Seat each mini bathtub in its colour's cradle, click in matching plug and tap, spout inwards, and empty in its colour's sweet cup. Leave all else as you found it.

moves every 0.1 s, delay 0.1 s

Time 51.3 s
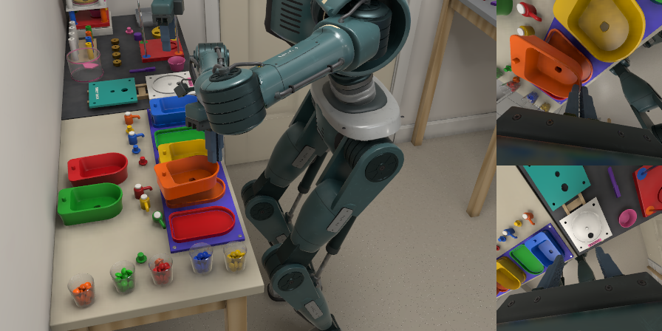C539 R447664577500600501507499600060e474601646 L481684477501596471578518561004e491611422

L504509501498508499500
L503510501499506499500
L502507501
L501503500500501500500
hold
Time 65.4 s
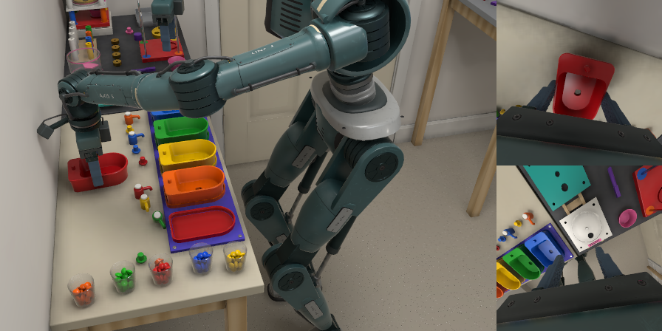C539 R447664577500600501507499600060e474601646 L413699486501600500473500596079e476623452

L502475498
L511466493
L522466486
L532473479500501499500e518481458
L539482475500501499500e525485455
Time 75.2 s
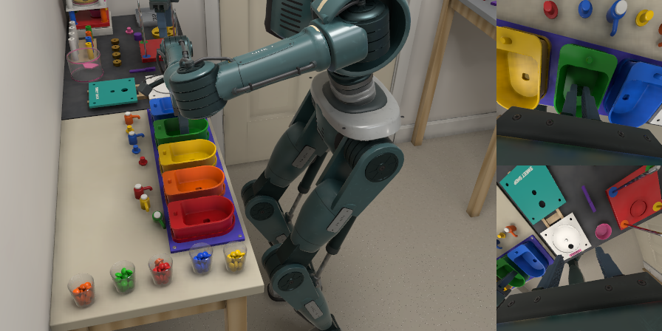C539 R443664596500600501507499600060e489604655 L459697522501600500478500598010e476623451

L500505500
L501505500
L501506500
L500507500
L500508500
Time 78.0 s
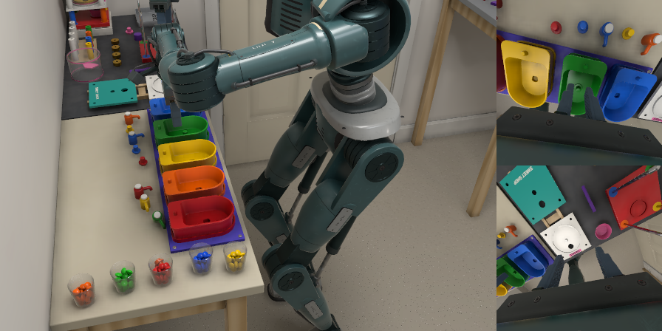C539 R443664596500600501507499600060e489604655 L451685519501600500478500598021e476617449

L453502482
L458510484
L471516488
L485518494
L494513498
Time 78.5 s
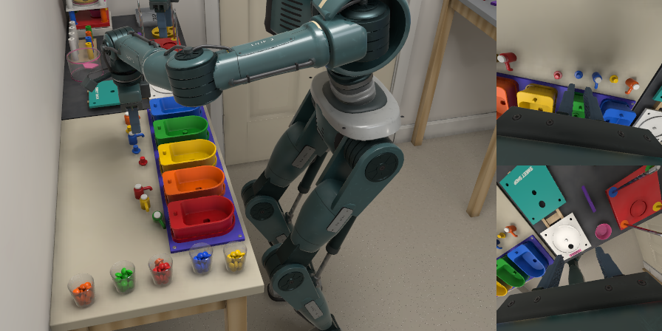C539 R443664596500600501507499600060e489604655 L431688511501600500478500598018e475618452

hold
hold
hold
L501511499
L502521498
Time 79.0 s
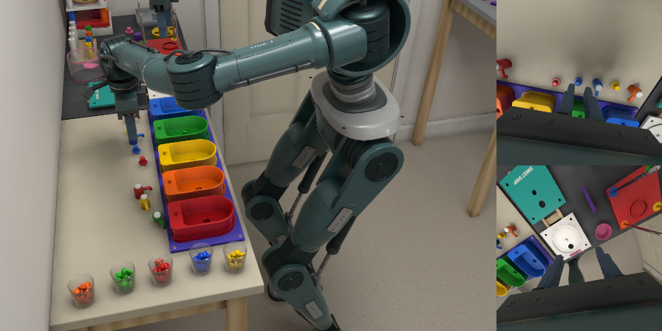C539 R443664596500600501507499600060e489604655 L430692511501600500478500598018e475620453

L502522499500499500500
L500517500
L500511500
L500507500
hold
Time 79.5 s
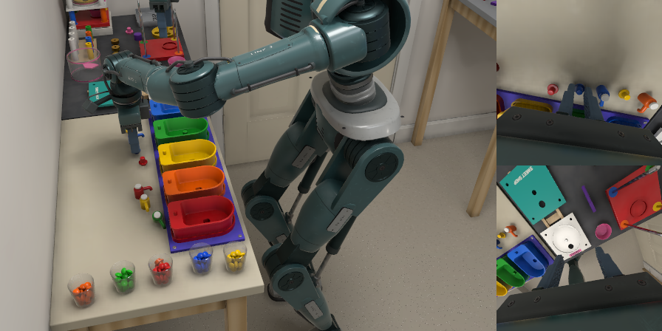C539 R443664596500600501507499600060e489604655 L431701510501600500477500597018e476625454

hold
L500500501500500500482
hold
L500500500
hold
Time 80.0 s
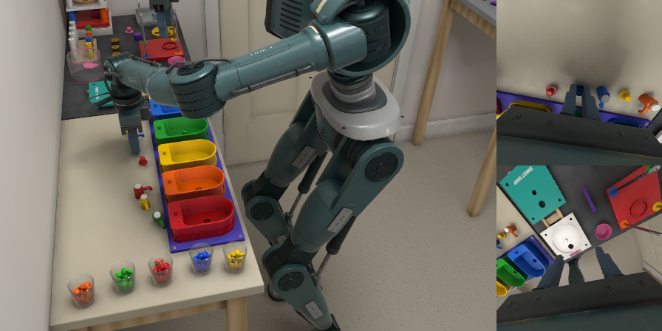C539 R443664596500600501507499600060e489604655 L431702510501600500477500597011e476626455

L500498500e500494498
L500489500
L501477502
L506468509
L511465517
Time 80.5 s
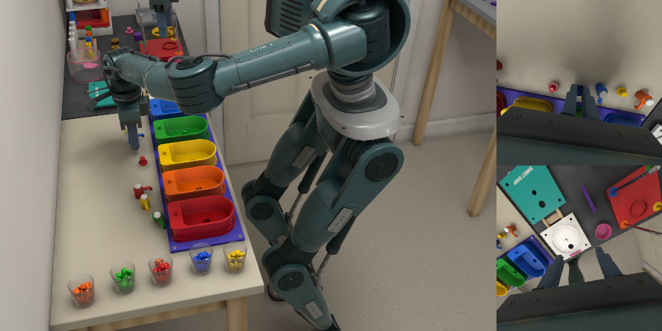C539 R443664596501600501507499600060e489604655 L431695511501600500477500597011e475620454

L517472527
L522481536
L525490540e494494522
L526496541
L526503540
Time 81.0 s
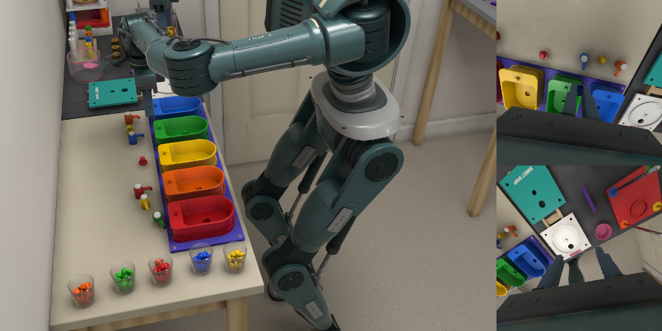C539 R443664596500600501507499600060e489604655 L442683528500600500477500597011e472616463

L526508540
L522517535
L517524528
L510525516
L504521506
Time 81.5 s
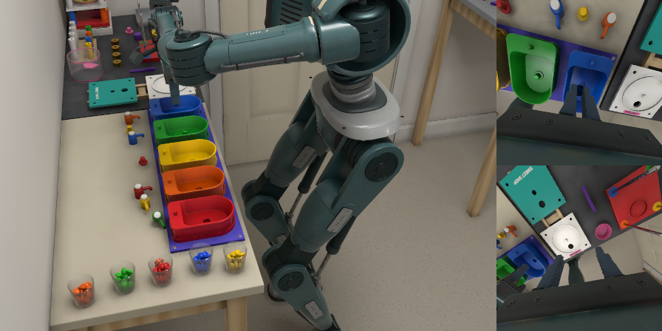C539 R443664596500600501507499600060e489604655 L453690545501600500477500597011e472621474

L500511501
L500504500
hold
hold
L499501500501501500500
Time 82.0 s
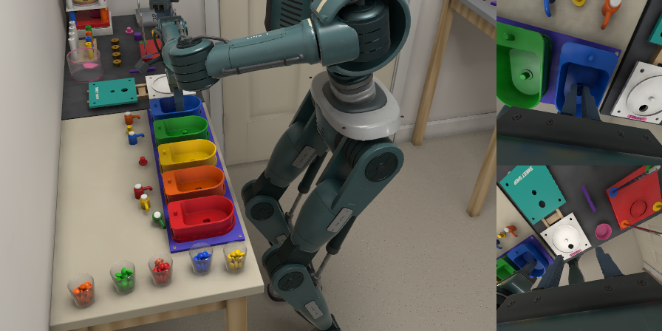C539 R443664596500600501507499600060e489604655 L454696547501600500477500597011e473624476

L498503500
L499504500
L500503500
L500503500
L500504500e500500501
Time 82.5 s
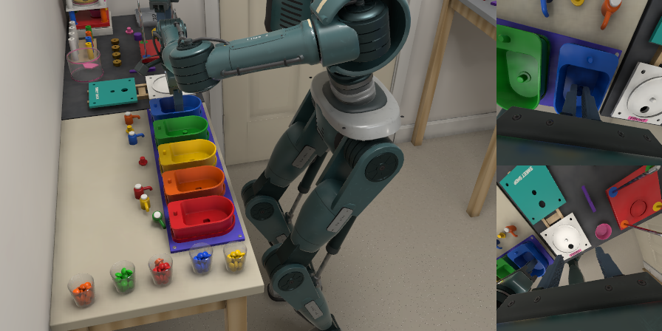C539 R443664596500600501507499600060e489604655 L454697546501600501478499598011e473625476

L500506500e500500501
L500506500e500501502
L500507500
L500509500
L500511500
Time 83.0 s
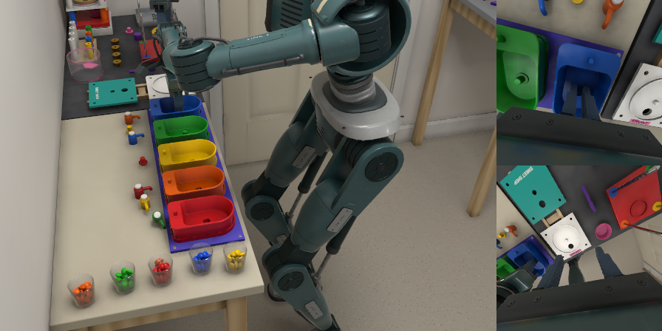C539 R443664596500600501507499600060e489604655 L454699547501600501478499598011e473625476

L500512500
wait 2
L500508500
L500503500
L500500500
L500497500
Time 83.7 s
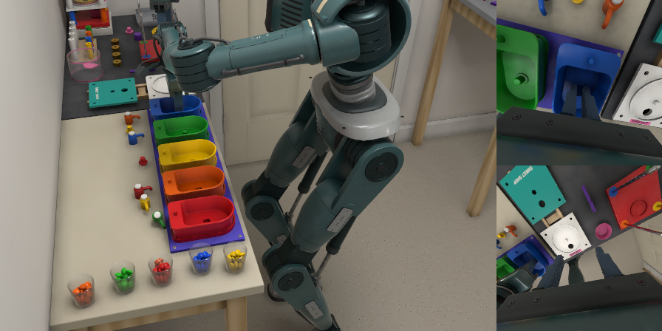C539 R443664596500600501507499600060e489604655 L454699547501600501478499598011e473626476

hold
hold
hold
L500501500
L500503500500500500511
hold
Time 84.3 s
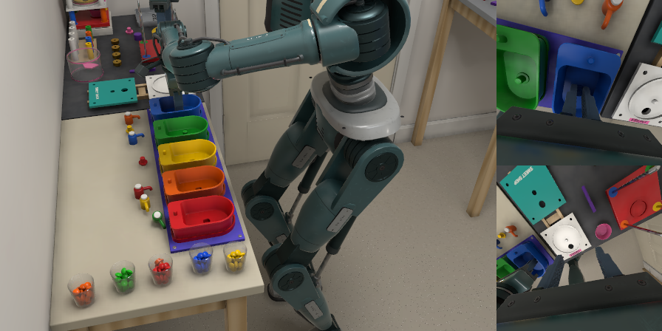C539 R443664596500600501507499600060e489604655 L454699547501600501478499598011e473626476

hold
hold
L500498500
L500487500
L497475498
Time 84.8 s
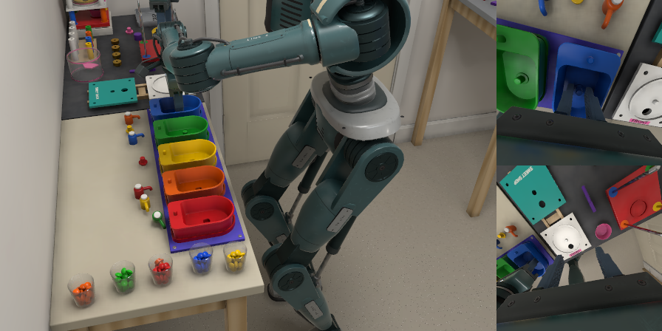C539 R443664596500600501507499600060e489604655 L454697547501600501478499598022e473625476

L485468492
L471469484500500500503e496480492
L460480478
L454492476
L453503475
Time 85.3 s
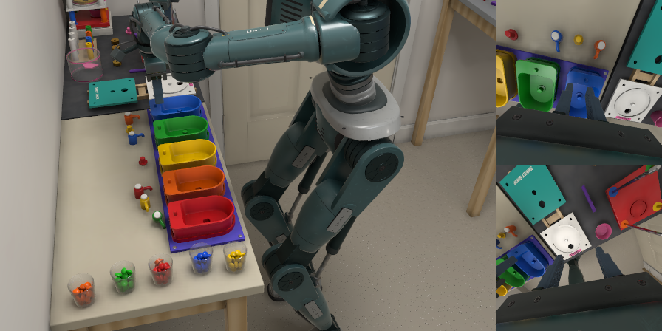C539 R443664596500600501507499600060e489605655 L437685538501600501478499598025e472618472

L457511477
L469517484
L484518492
L493512497
hold
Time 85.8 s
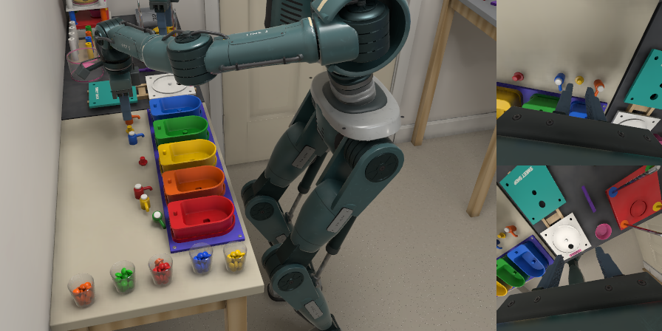C539 R443664596500600501507499600060e489605655 L423692531501600501478499598025e472622476

L500501500
hold
L500502500
L500511501499500500500
L500521501
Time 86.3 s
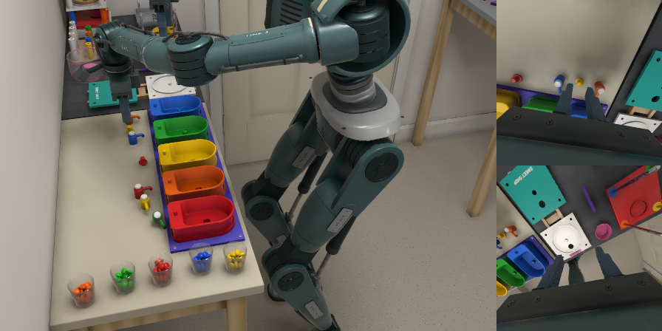C539 R443664596500600501507499600060e489605655 L423693531501600501478499598025e473622476

L500522500e502508508
L500517500
L500511500
L500508500
hold
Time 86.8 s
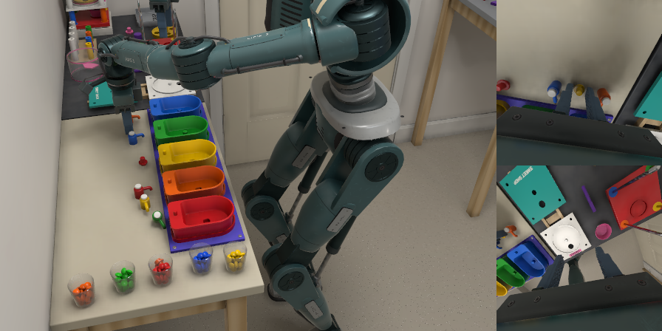C539 R443664596500600501507499600060e489604655 L423702531501600500478500598025e474626480

hold
hold
L500500500500499500475
hold
L500500500500500500500
hold
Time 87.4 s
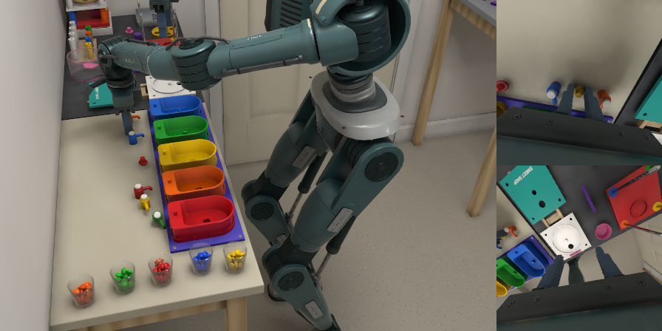C539 R443664596500600501507499600060e489604655 L423702531501600500477500597020e474627480

L501493500
L501480499
L507470493
L519465484
L530469476e501479449
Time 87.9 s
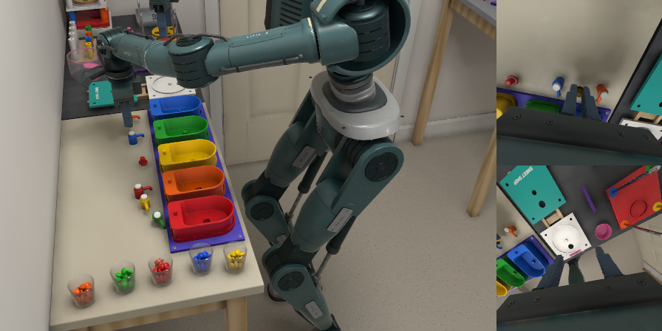C539 R443664596501600501507499600060e489604655 L425693529500600500478500597011e472621470

L538478470
L542489467
L544495465
L544500465
L544504465e520496457
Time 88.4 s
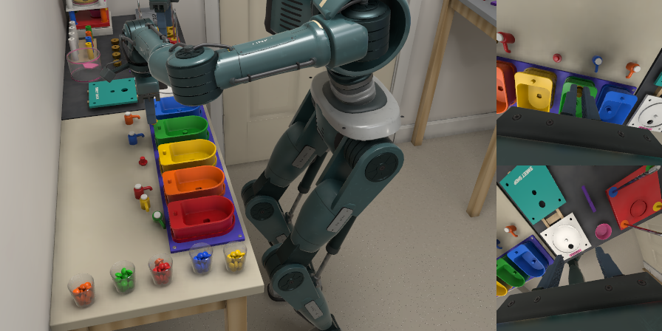C539 R443664596501600501507499600060e489604655 L446684512500600500478500597011e478616443

L542511467
L539520470
L530526477
L516526488
L505520496
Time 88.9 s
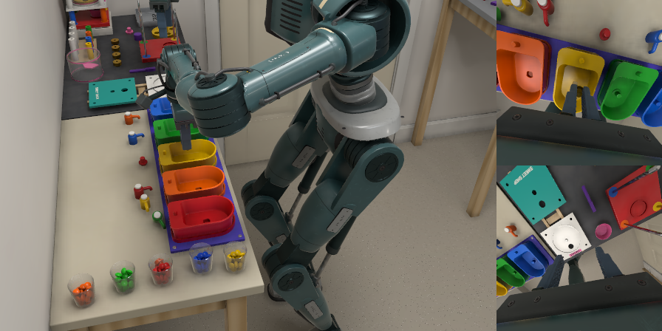C539 R443664596500600501507499600060e489605655 L464691497501600501478500597011e487618428

L501509499
hold
hold
hold
L499500501
L498499502
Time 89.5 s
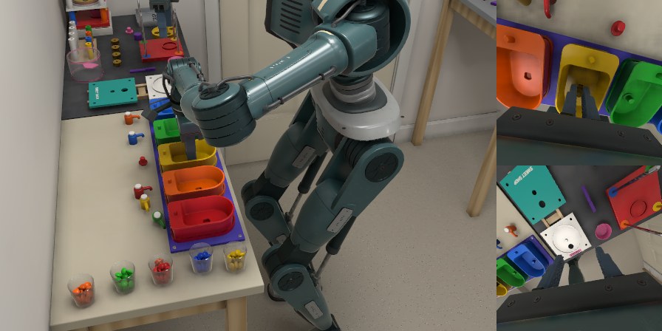C539 R443664596500600501507499600060e489605655 L466696496501600500478500597011e488621428

L498500502
L499501501
L500502500
L500503499
L500504500
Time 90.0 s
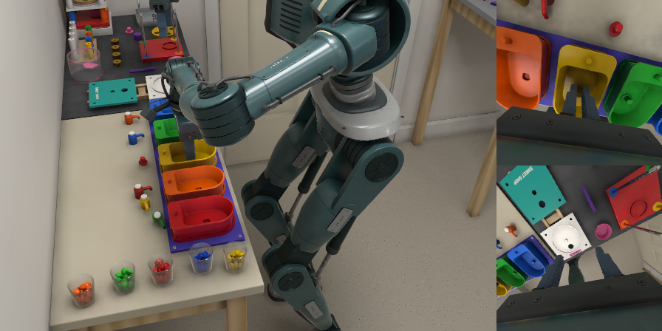C539 R443664596500600501507499600060e489605655 L465697497501600500478500597011e487621428

L500504500
L500503500
L500502500
hold
hold
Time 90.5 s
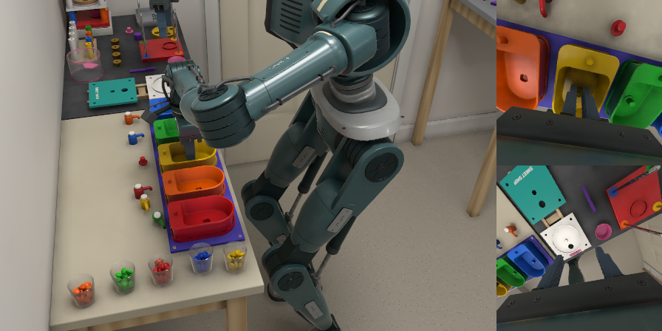C539 R443664596500600501507499600060e489605655 L465698497501600500478500597011e487622429

hold
L500502500
L500504500
L500506500
L500509500
L500511500
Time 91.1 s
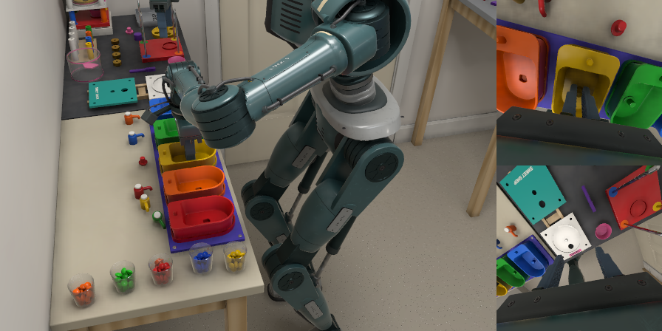C539 R443664596500600501507499600060e489604655 L465699497501600500478500597011e487622429

L500511500
L500512500
L500511500
L500507500
L500503500
L500499500
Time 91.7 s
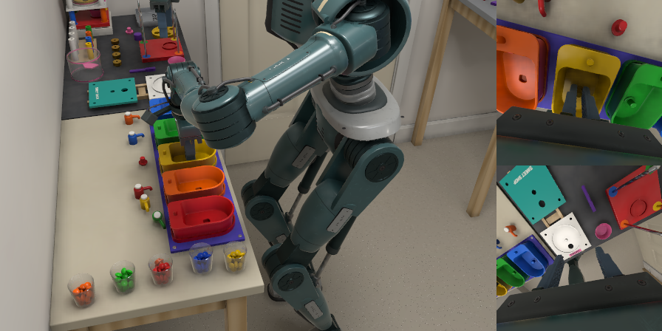C539 R443664596500600501507499600060e489605655 L465699497501600500478500597011e487622429

L500497500
L500496500
hold
hold
hold
L500502500
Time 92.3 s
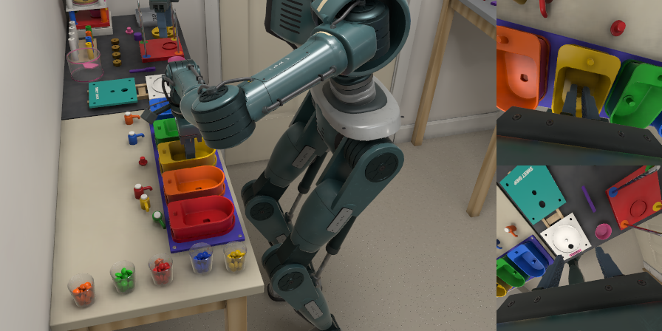C539 R443664596500600501507499600060e489605655 L465698497501600500478500597011e488622428

L500504500500500500511
L500504500
hold
hold
L500498500
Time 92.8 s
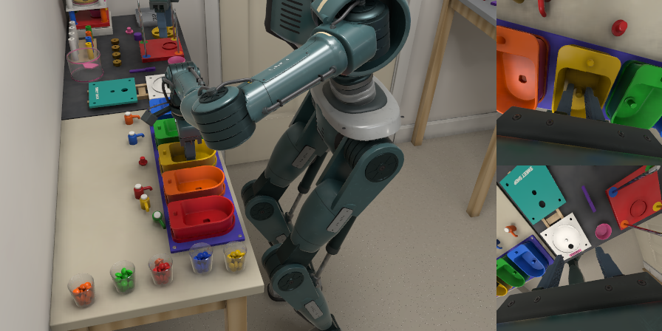C539 R443664596500600501507499600060e489605655 L465699497501600500478500597022e488623429

L500488500e499490498
L498477500
L487469501
L475468501500500500503
L462478502
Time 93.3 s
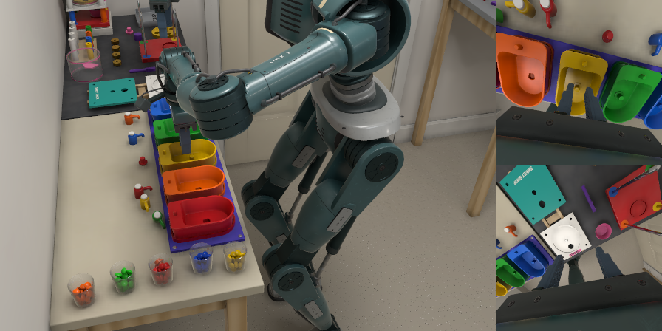C539 R443664596500600501507499600060e489604655 L461689497501600500478500597022e487617428

L454491503
L452502504e485500523
L457510503e486503524
L470516501
L485518500
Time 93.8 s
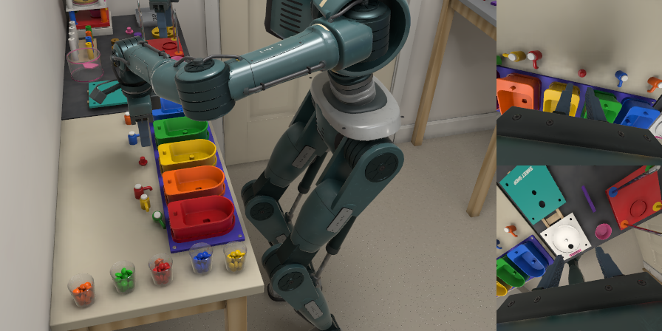C539 R443664596500600501507499600060e489604655 L438687499501600500478500597025e480615438

L495512500
hold
hold
hold
L500511499
L501522499
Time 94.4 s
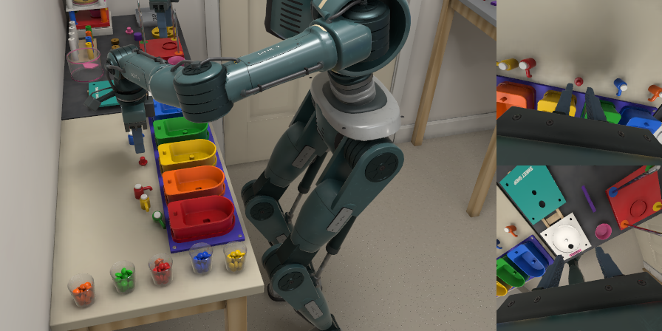C539 R443664596500600501507499600060e489604655 L436691499501600500478500597025e479618441

L502523500
L500517500
L500511500
L500506500
L500503500
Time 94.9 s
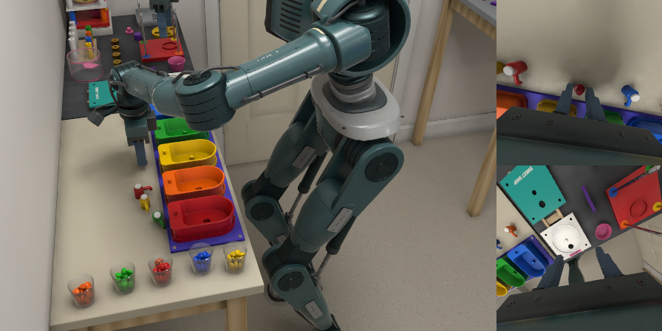C539 R443664596500600501507499600060e489604655 L436701499501600500478500597025e480623442

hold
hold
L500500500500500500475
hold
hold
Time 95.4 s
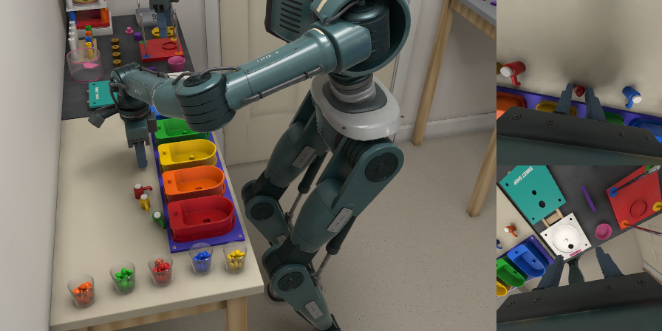C539 R443664596500600501507499600060e489604655 L436702499501600500478500597016e480624442

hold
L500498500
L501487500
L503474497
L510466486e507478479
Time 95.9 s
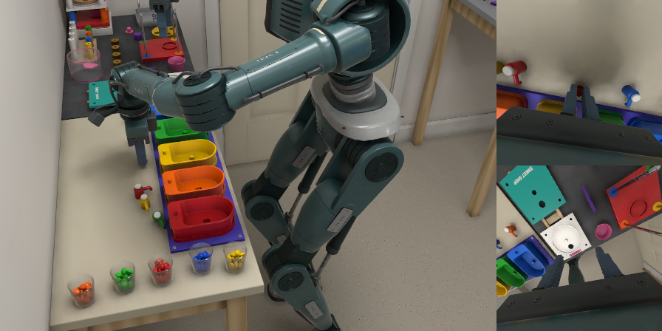C539 R443664596501600501507499600060e489604655 L437698499501600500478500597011e480621441

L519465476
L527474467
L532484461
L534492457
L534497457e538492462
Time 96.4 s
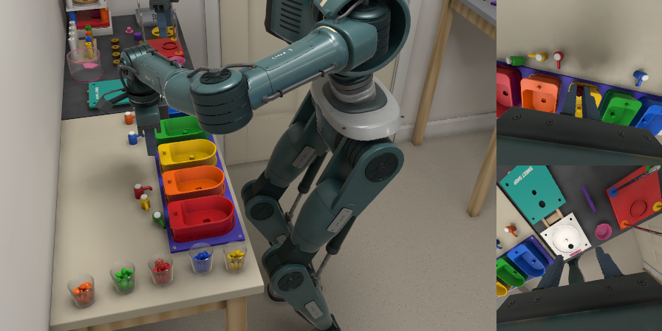C539 R443664596501600501507499600060e489605655 L447684485500600500478500597011e489614425

L534500458
L534501458
L534504458
L533507458
L531515461
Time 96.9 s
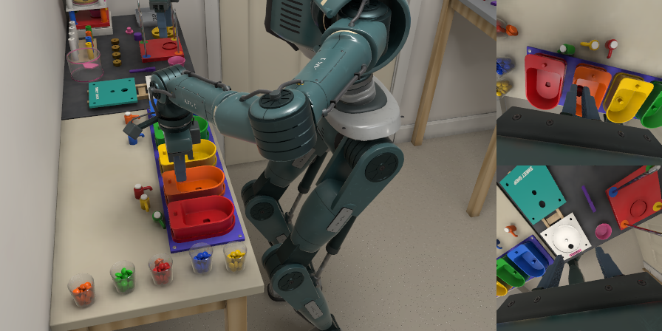C539 R443664596501600501507499600060e489604655 L465684461501600501478500597011e512611406

L527522466
L517525479
L507523492e506503498
L502514498
L499505500
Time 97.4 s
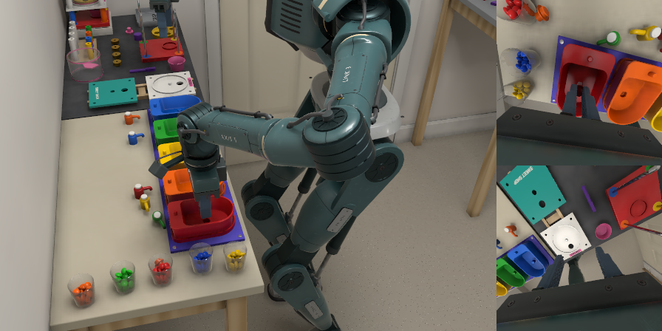C539 R443664596500600501507499600060e489604655 L477695447501600500478500597011e528614399

hold
L500500500
hold
L500500501
L499500502
L499501502
